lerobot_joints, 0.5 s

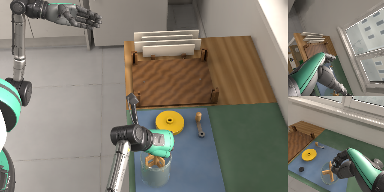R joints 105 17 -86 92 67 -67 89, 547 127 221, -9 42 -90, 100 1 -10, 1, tips 16 39 124, 24 59 125, 6 50 123, -10 43 56, -22 42 51. L joints 9 42 77 124 86 -95 93, 351 485 415, 74 -68 -5, -61 -69 39, 96, tips 15 12 123, 21 -106 124, 4 -106 125, -13 -107 122, -28 -104 102. Torso joints 193. Base. Camera 469 -512 1146, 4 67 -74, 100 -7 -1
{"right_j1.pos": 105.1, "right_j2.pos": 17.0, "right_j3.pos": -85.9, "right_j4.pos": 92.2, "right_j5.pos": 67.1, "right_j6.pos": -67.0, "right_j7.pos": 88.5, "right_grip.pos": 1, "right_thumb_x.pos": 15.6, "right_thumb_y.pos": 38.7, "right_thumb_z.pos": 124.1, "right_index_x.pos": 24.1, "right_index_y.pos": 58.9, "right_index_z.pos": 125.1, "right_middle_x.pos": 6.1, "right_middle_y.pos": 49.5, "right_middle_z.pos": 123.2, "right_ring_x.pos": -10.1, "right_ring_y.pos": 43.4, "right_ring_z.pos": 55.6, "right_little_x.pos": -21.7, "right_little_y.pos": 41.7, "right_little_z.pos": 50.9, "left_j1.pos": 9.2, "left_j2.pos": 42.1, "left_j3.pos": 76.8, "left_j4.pos": 124.0, "left_j5.pos": 86.2, "left_j6.pos": -94.9, "left_j7.pos": 92.5, "left_grip.pos": 100, "left_thumb_x.pos": 15.0, "left_thumb_y.pos": 12.0, "left_thumb_z.pos": 123.1, "left_index_x.pos": 21.1, "left_index_y.pos": -105.6, "left_index_z.pos": 124.2, "left_middle_x.pos": 4.0, "left_middle_y.pos": -106.2, "left_middle_z.pos": 125.3, "left_ring_x.pos": -12.6, "left_ring_y.pos": -106.9, "left_ring_z.pos": 121.5, "left_little_x.pos": -28.2, "left_little_y.pos": -104.4, "left_little_z.pos": 102.2, "t1.pos": 193.0, "forward.pos": 0.0, "left.pos": 0.0, "turn_left.pos": 0.0}

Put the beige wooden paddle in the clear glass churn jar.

{"right_j1.pos": 101.2, "right_j2.pos": 17.5, "right_j3.pos": -90.2, "right_j4.pos": 93.2, "right_j5.pos": 61.8, "right_j6.pos": -62.4, "right_j7.pos": 91.5, "right_grip.pos": 0, "right_thumb_x.pos": 19.8, "right_thumb_y.pos": 48.2, "right_thumb_z.pos": 121.0, "right_index_x.pos": 22.1, "right_index_y.pos": 49.8, "right_index_z.pos": 121.9, "right_middle_x.pos": 6.1, "right_middle_y.pos": 49.0, "right_middle_z.pos": 122.9, "right_ring_x.pos": -10.4, "right_ring_y.pos": 42.8, "right_ring_z.pos": 55.7, "right_little_x.pos": -21.0, "right_little_y.pos": 41.5, "right_little_z.pos": 51.2, "left_j1.pos": 9.2, "left_j2.pos": 42.0, "left_j3.pos": 76.8, "left_j4.pos": 124.0, "left_j5.pos": 86.1, "left_j6.pos": -94.9, "left_j7.pos": 92.5, "left_grip.pos": 100, "left_thumb_x.pos": 15.0, "left_thumb_y.pos": 12.0, "left_thumb_z.pos": 123.1, "left_index_x.pos": 21.1, "left_index_y.pos": -105.6, "left_index_z.pos": 124.2, "left_middle_x.pos": 4.0, "left_middle_y.pos": -106.2, "left_middle_z.pos": 125.3, "left_ring_x.pos": -12.6, "left_ring_y.pos": -106.9, "left_ring_z.pos": 121.5, "left_little_x.pos": -28.2, "left_little_y.pos": -104.4, "left_little_z.pos": 102.2, "t1.pos": 193.4, "forward.pos": 0.0, "left.pos": 0.0, "turn_left.pos": 0.0}
